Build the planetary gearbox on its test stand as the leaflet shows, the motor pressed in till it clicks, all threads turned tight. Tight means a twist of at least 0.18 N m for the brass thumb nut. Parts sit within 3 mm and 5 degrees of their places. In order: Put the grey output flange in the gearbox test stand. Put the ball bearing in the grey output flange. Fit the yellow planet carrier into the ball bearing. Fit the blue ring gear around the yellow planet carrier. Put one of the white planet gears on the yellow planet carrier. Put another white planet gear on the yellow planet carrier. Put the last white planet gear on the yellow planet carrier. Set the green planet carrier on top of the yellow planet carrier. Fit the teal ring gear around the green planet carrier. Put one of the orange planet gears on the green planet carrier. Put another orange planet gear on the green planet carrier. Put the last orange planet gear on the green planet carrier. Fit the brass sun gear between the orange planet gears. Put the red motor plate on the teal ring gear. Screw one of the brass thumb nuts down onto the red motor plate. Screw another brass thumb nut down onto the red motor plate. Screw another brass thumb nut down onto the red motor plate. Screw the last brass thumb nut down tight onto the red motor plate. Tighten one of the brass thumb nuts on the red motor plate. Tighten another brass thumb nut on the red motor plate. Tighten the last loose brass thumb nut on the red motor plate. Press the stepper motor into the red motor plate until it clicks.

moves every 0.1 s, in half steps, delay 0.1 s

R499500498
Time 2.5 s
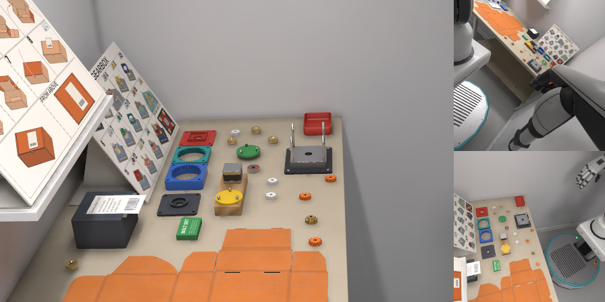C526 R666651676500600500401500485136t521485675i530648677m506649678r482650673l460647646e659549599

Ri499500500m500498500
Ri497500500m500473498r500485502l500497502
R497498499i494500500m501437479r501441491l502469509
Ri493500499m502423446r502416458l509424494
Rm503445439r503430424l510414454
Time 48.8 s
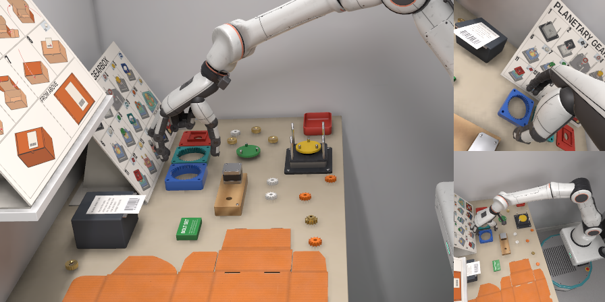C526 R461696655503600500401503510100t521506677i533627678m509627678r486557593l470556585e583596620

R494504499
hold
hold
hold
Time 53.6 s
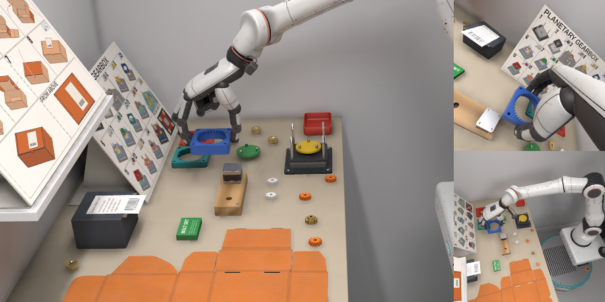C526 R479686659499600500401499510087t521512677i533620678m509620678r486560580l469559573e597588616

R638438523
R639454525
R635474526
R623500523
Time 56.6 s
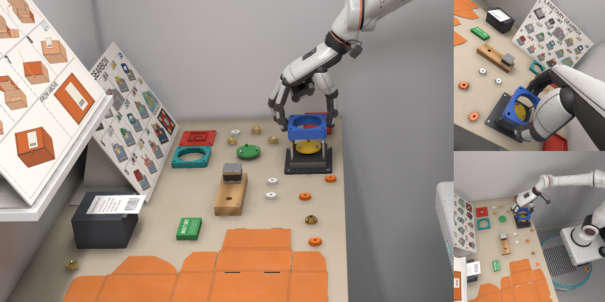C526 R534688669501600499401501510087t521512677i533620678m509620678r486560580l469559573e629579602

R500528500
R502536499
R502538499
R502534499
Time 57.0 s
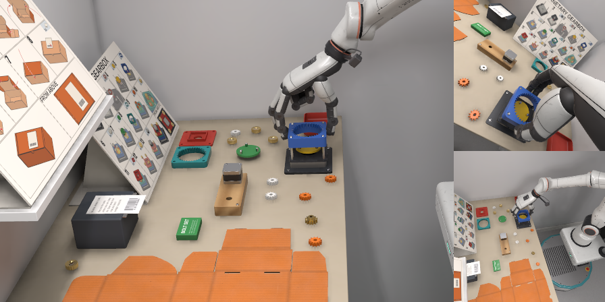C526 R533695669501600499401501510087t521512677i533620678m509620678r486560580l469559573e626580604

R502528499
R502518499
R502510499
hold
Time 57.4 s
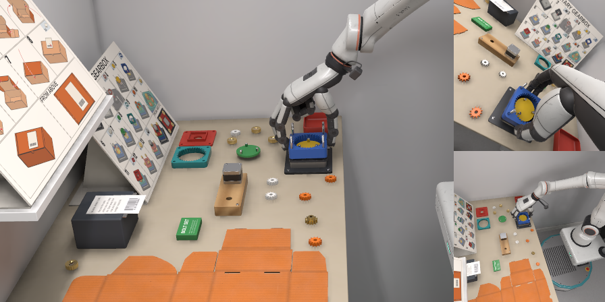C526 R534701669501600499401501510087t521512677i533620678m509620678r486560580l469559573e624580607

hold
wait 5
R499500498t501508500i500496500m500496500
Rt501500500i500499500m500499500
Rt500499500i500501500m500501500
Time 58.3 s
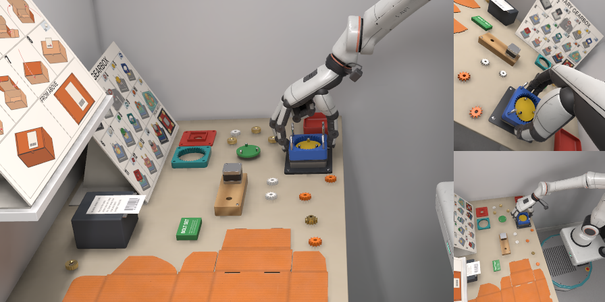C526 R533702669501600499401501510087t521512677i533620678m509620678r486560580l469559573e624580607

R502498499t500499500i500502500m500502500
Rt500499500i500503500m500503500
Rt500498500i500503500m500503500
Rt500496500i500504500m500505500r500500504l501498503
Rt500497500r500498505l501497505
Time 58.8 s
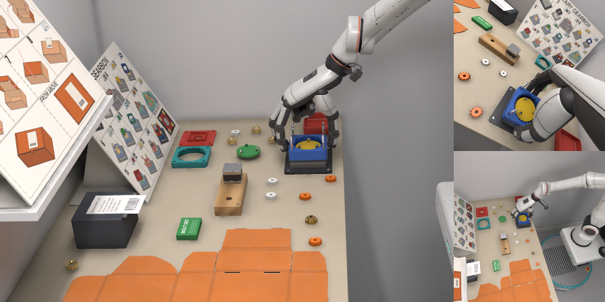C526 R533702669501600499401501510094t521508677i534624678m509624678r486560580l469559573e624580607

Ri500502500m500502500r500498511l501497508
hold
Rl500499505
Rr500500503
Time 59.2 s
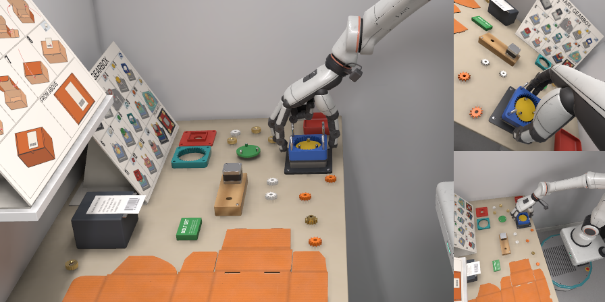C526 R533702669501600499401501510099t521506677i534626678m509627678r486557591l470556581e624580607

Rr500500503l500500503
Rl501500502
hold
R502494499
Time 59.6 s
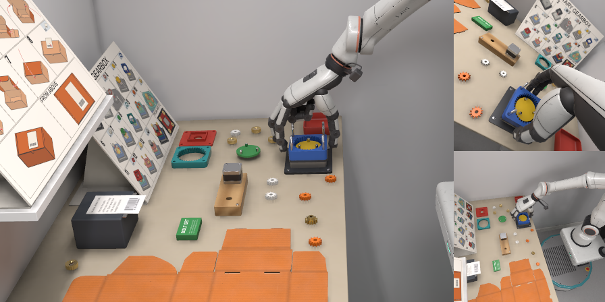C526 R533702669501600499401501510099t521506677i534626678m509627678r486558594l470555584e624580607

R502482499
R500466500
R500450500
R500442500
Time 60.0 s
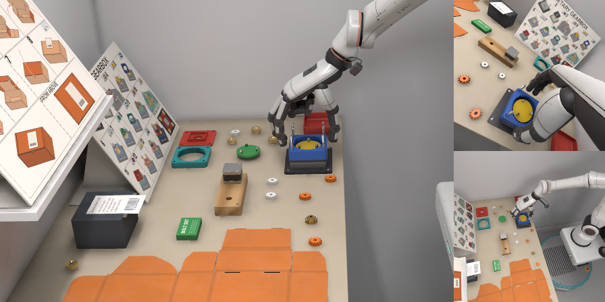C526 R533697669500600499401500510099t521506677i534626678m509627678r486558594l470555584e625580605

R500440500
R500448500500500500500
R500460500
R502476499
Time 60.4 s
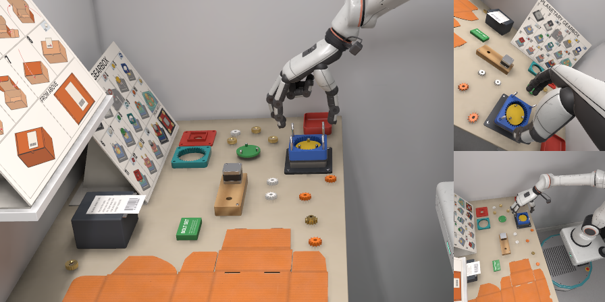C526 R533685669500600500401500510099t521506677i534626678m509627678r486558594l470555584e630579600

hold
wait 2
R500498500
hold
R498498501
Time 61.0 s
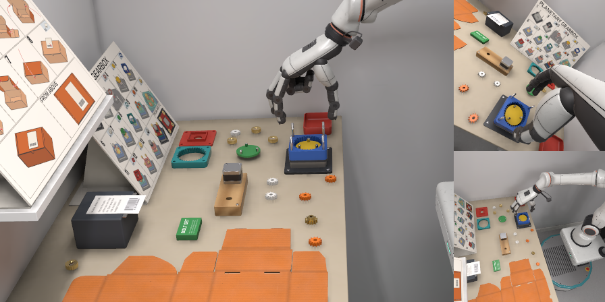C526 R534683669500600500401500510099t521506677i534626678m509627678r486558594l470555584e630579600

hold
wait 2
Ri499502500m500499500
Rt500495501i497507501m499482495
Rt500487500i493513500m498452474
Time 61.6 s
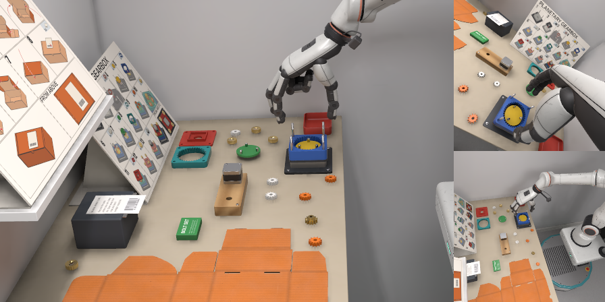C526 R533683669500600500401500510100t521506677i533627678m509626678r486558594l470555584e630579600

Rt500482499i491514499m499443448
Rt500484498i491514497m501457442
Ri495509498m502483460
Rt501497499
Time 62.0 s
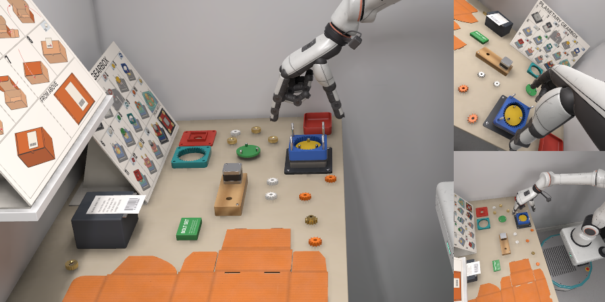C526 R533683669500600500401500510098t521485676i523646677m508563620r486558594l470555584e630579600

Rm500499492
Rm500500494
R500500497500502500500t500510502i500495502
R499500496500504500500t500516502i500489502
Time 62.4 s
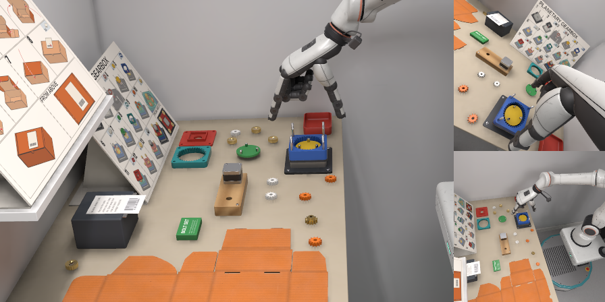C526 R533683669500600500401500510099t522484675i522648676m509561606r486558594l470555584e630579600

R496498491500506500500t500516501i500489502
R493498488500510500500t500511500i500491500
R490498480501516502500t500510500i500497498
R487500472501522502500t500512500
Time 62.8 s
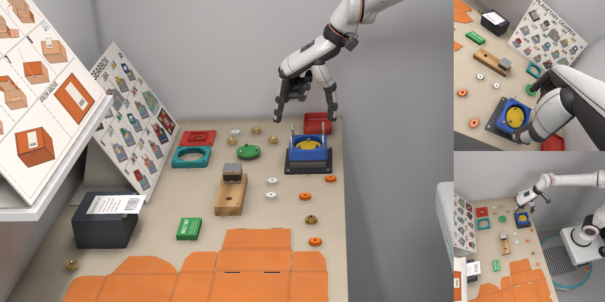C526 R532683667500600499401500517072t522503677i522632680m509562605r486558594l470555584e631579598

R487500470500522500500t500511500i500496499
R488500474500520500500t499510500i499490500
R489498478501518502500t500508498i499489500
R489498478500516500500t500508493i500490499
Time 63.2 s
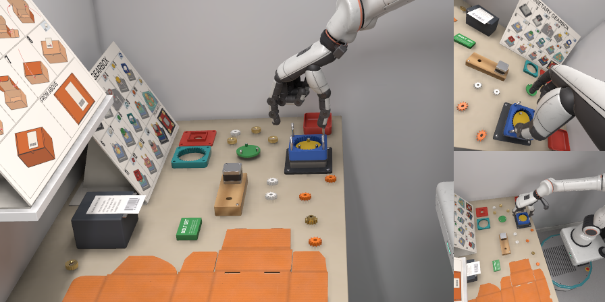C526 R529683661500600499406500533055t521517677i521624679m509562605r486558594l470555584e635579595

R489500478500516500500t500509487i500490498
R490498480501516502500t500507487i500488490
R490498480501514502500t500503493i501487482
R491500482500514500500t502505490i502489482
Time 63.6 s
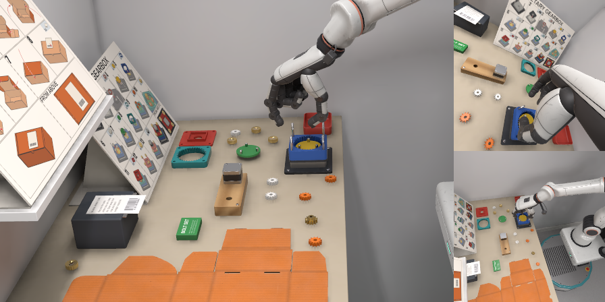C526 R527683657500600500410500544035t522528663i521608672m509562605r486558594l470555584e638580594

R492502483500514500500t502510492i502491489
R492504483500512500500t502512493i500501502
R492508483500512500500t502515495i500497503m500500498r500500498l500501498
R491514484500512500500t500498500i501499498m500500501r500499500l500500501
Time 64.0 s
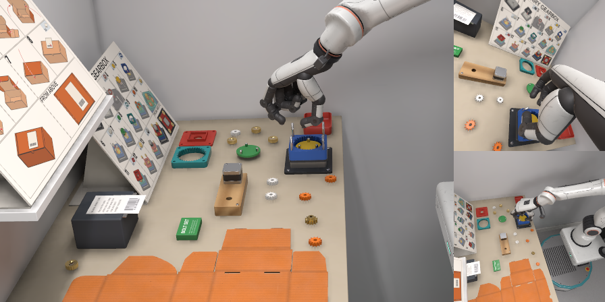C526 R525684653500600500415500553021t524539655i523600660m509562605r486558594l470555584e640580594

R491516484500512500500t499496500i501493495m500500501l500500501
R494518485500512500500t500497502r500500501
R492522483500514500500t501508498i501496497m500500498r500501499l501500499
R490526480500516500500t502515496i502491496m500500495r500500496l501500496
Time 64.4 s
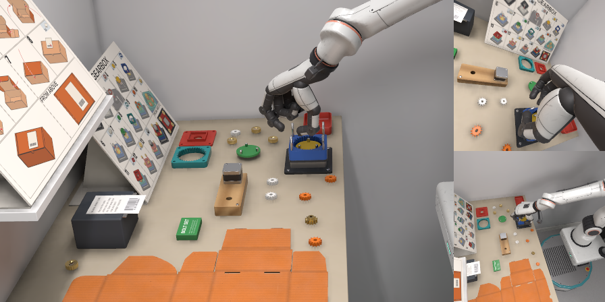C526 R523687650500600500421500561018t524539655i524594656m509562605r486557594l470555585e639580595

R489526478501516502500t500500499i500498500m500501500r499500500l501500500
R487524477501518502500t499500500i500496500m500500499r500500498l500500498
R486526475500520500500t499492503i499505503m500500503r500500503l500500502
R486526475500520500500m500500502r500500502
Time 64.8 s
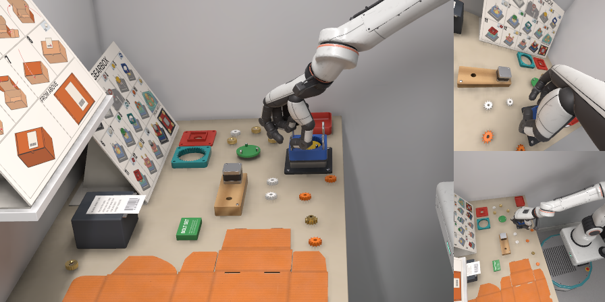C526 R520693645499600501430499571010t524544653i525590655m509562603r486557592l470555583e635579597

R484526469500524500500
R481524462500530500500
R477522457500534500500t500499500
R476522455503536500500
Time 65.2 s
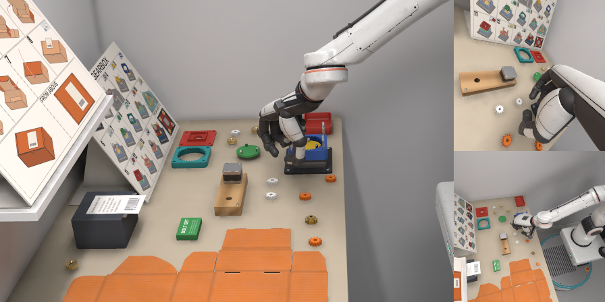C526 R517699638499600501446499584016t524540655i524594657m509562605r486557594l470555584e627579599

R477518460503532500500
R483516468500526500500
R490512480497516500500
R496508491497508500500
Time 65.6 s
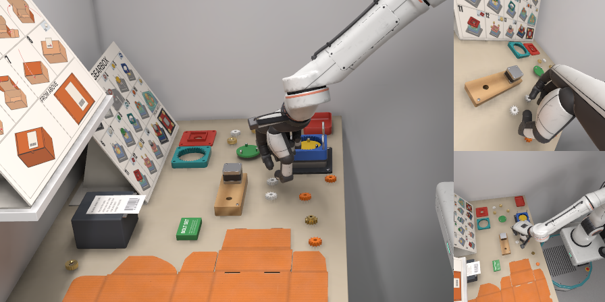C526 R512703630499600503466497594017t524540655i524594657m509562605r486557594l470555584e615581599

hold
hold
R503500500
hold
hold
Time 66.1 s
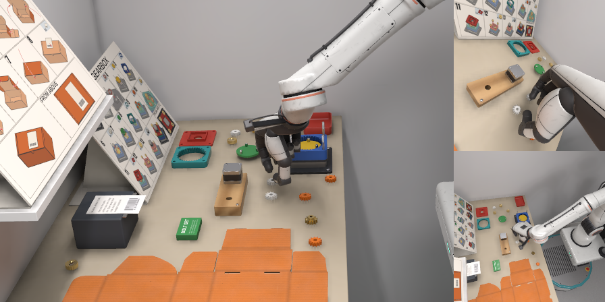C526 R512703629499600502468498595017t524540655i524594657m509562605r486557594l470555584e613581599

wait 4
R498508501
R494518499
R490528497
R492534496
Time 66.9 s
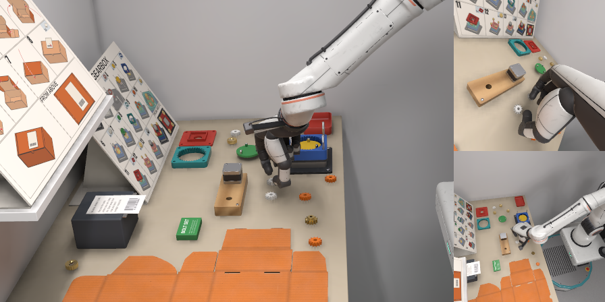C526 R511706629500600502468498595017t524540655i524594657m509562605r486557594l470555584e611582599

R496534498
R498530501
R501522502
R503514500
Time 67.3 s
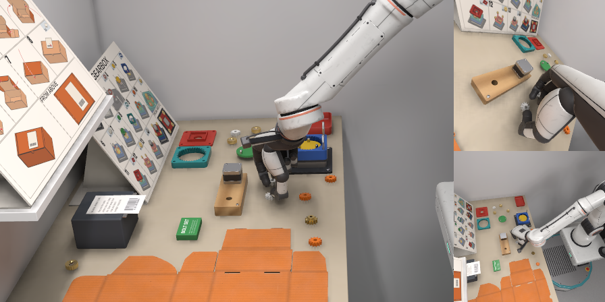C526 R509713628500600502468498595017t524540655i524594657m509562605r486557594l470555584e605583599

hold
hold
hold
Rt500505500i500495500
R501500502
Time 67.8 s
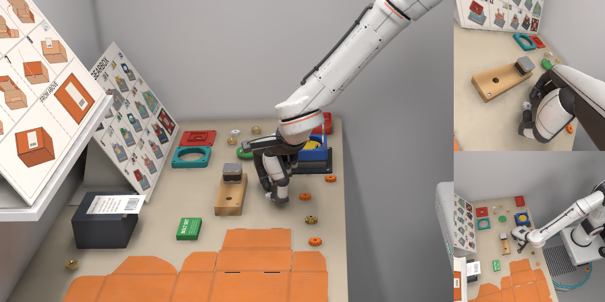C526 R510715628500600502468498595017t524540655i524594657m509562605r486557594l470555584e604583599

Ri500494500
Rt500502500i501494500
Ri501494500
Rt500502500i501494500
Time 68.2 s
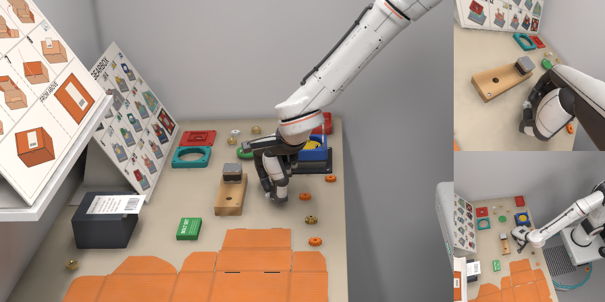C526 R510715628500600502468498595008t524545655i525586657m509562605r486557594l470555584e604584599

Rt500499500i500499499
Rt500502499i500497498m500500498r500500498l500500498
Rt500503498i500497497m500499495r500500496l501500496
Rt501505498i501495498r500500496l501501496
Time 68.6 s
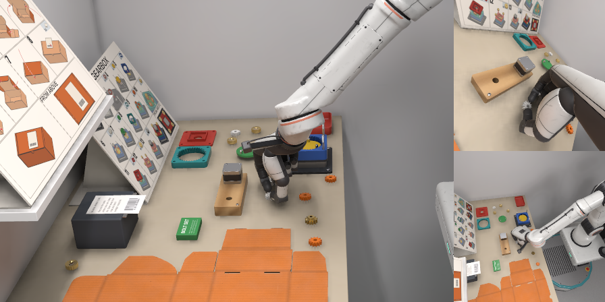C526 R510715628499600502468498595008t524544655i525585657m509562604r486557593l469555583e604584599

Rm500500495r500500496l501501496
Rt501504498i501496499m500500495r500500496l501501496
Rt500503499i500497499r500501496
Rm500501497l500501498
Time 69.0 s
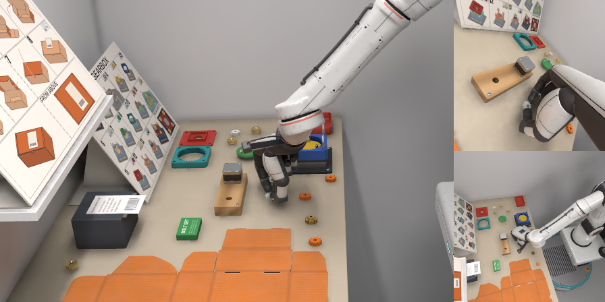C526 R510715628500600502468498595008t525544655i526585657m509561597r486557587l470557578e604584599

Rm500501499r500502499
R501492502m500501500
R501482502
R506466508500502500500
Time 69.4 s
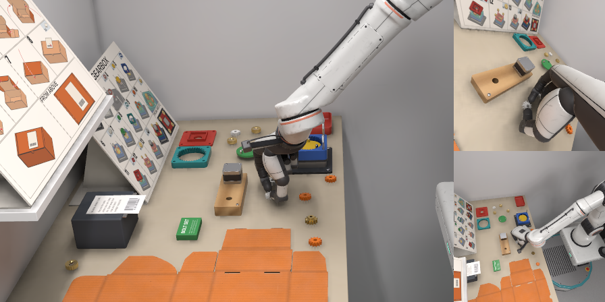C526 R510714629500600502468498595008t524544655i525585657m509562596r486558586l470557577e604583599

R512450519500504500500
R523438537500510500500
R532432556500514500500
R541434574500518500500
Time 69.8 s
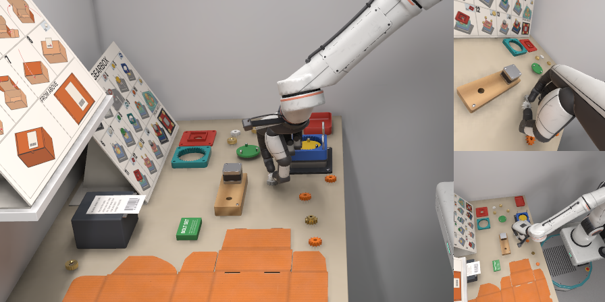C526 R513703634499600502473498596008t524544655i525585657m509562596r486559586l470557577e612581599

R552436591502524499500t501504498
R558448599500526497500i501496498m500500499r499501499
R559466604500526497500t501505498i501495498m500500498r499501498l500500499
R555488599502526499500t500505498m500501497r500501497l500501498
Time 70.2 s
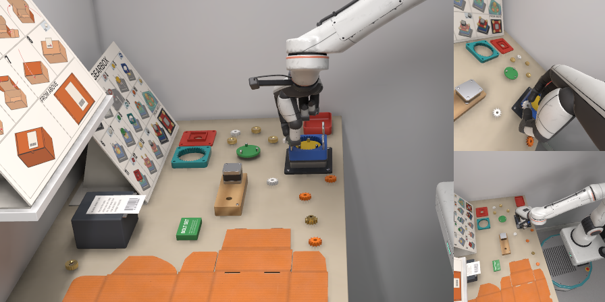C526 R524691654500600501489499599008t525544655i525585657m509562595r486559585l469558577e622580601

R550512590503524500500r500501497
R543532573503520500500
R532544556503516498500m500500499l501500499
R522544536503510498500
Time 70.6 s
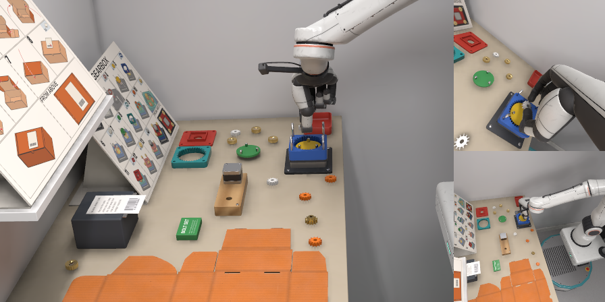C526 R534694672499600500506500600009t525544655i525585657m509563593r486560582l469558575e622580603

R512538519
R505522506503502500500
hold
R502502499t500504499
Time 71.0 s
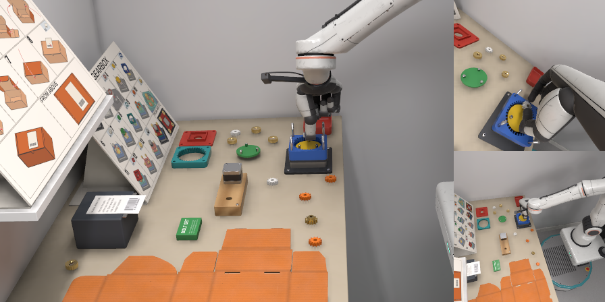C526 R536701676500600501509499600008t525544655i525585657m509563592r486560582l469558574e617581605

Rt500503499i501496498m500500501r500500501l500500501
R500500500m500499503r500499502l501499502
Rr500499503l501499503
Rt500504499i500497499m500499503
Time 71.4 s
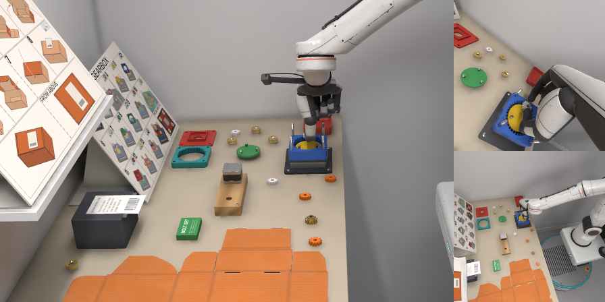C526 R536701676500600501509499600008t524544655i526585657m509563594r486559584l470558576e617581605

R500498500
hold
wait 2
R502500499
R502502499
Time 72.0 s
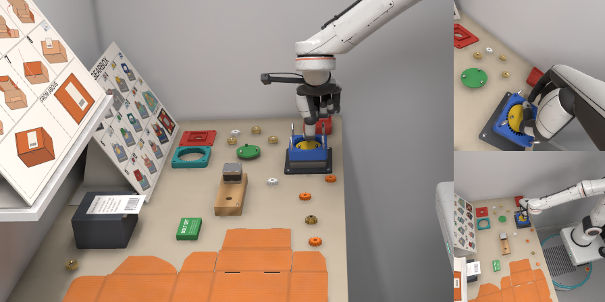C526 R536701676500600502509498600008t524544655i525585658m509562596r486559585l470557577e617581605

R502504499
R500506500
R500508500
R500506500
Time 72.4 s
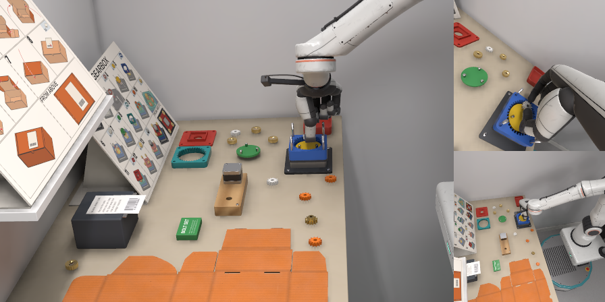C526 R536702676500600501509499600008t524544655i525585658m509562596r486559585l470557577e616581606

R502504499
hold
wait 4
R502500499
hold
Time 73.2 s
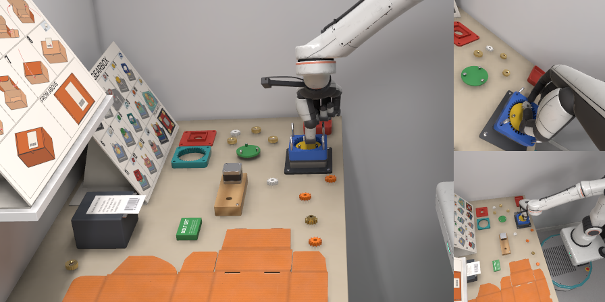C526 R536703676500600502509498600008t524544655i525585658m509562596r486559585l470557577e616581606

hold
Rt500503499
Rt500501500i500499500
Rt500499500i500501500
Rt500498500i500502500
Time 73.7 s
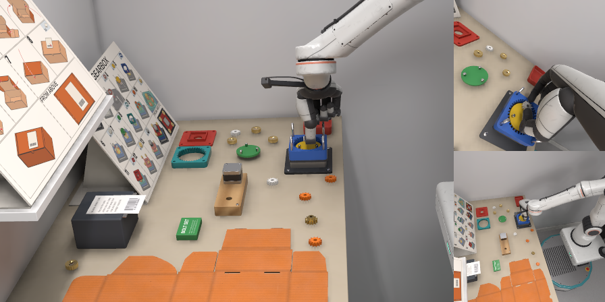C526 R536703676500600502509498600008t524544655i525585658m509562596r486559585l470557577e616581606

Rt500497500i500503500
Rt500497500i499503500
Rt500496500i499507500m500500501r500500501l500500501
Rt500499500i499507500m500500505r500498504l500498503
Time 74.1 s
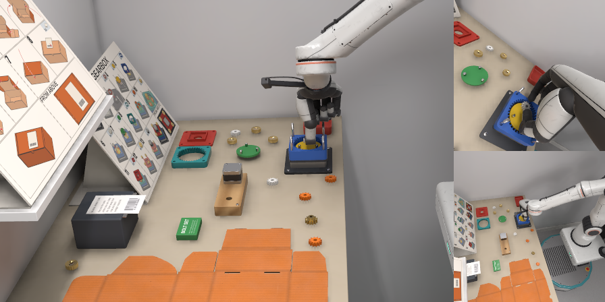C526 R536703675500600502509498600012t524542655i525587657m509562596r486559585l470557577e616581606

Rt500501499i499506499m500500507r500499506l501498504
Rm500500507r500499506l501498504
Ri500499500r500500503
Ri500497500r500500503l500500502
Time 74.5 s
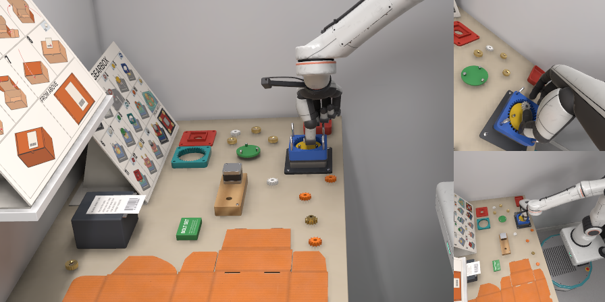C526 R536703676500600502509498600016t524541654i524594656m509562603r486557591l470555581e616581606

Rm500500501l500500502
Rl500501502
hold
hold
R502488499
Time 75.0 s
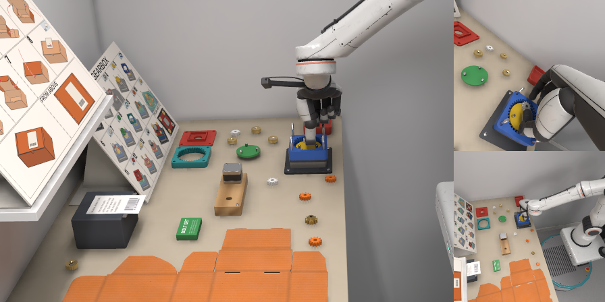C526 R536703676500600502509498600014t524542654i524592656m509562605r486557594l470555584e616581606

R500474500
R498456504
R493448510500498500500
R480450520500492500500
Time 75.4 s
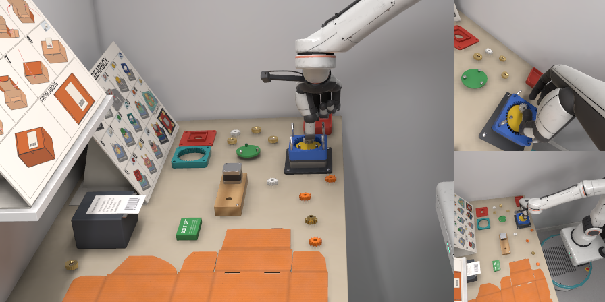C526 R536698676500600502509498600014t524542654i524592656m509562605r486557594l470556585e618580605

R465460534500488500500t500498500i500501500
R446476551500484500500
R432490566500478500500
R419500579500474500500i500501500
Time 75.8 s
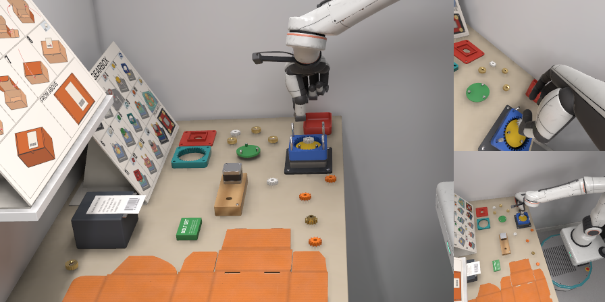C526 R528689683500600501501499600015t524540654i524593657m509562605r486557594l470556585e616581607

R411504585501472502500
R410516586502472503500
R411526588502472503500
R419534579502474503500
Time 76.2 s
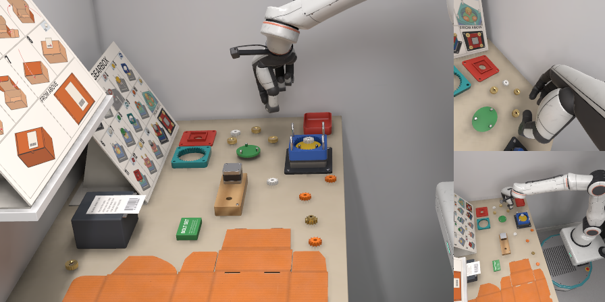C526 R509691701501600500480500598017t524540654i524594657m509562605r486557594l470556585e601587618

R431538568504478505500
R449538551504482505500
R465536537504488505500
R480528520504494505500
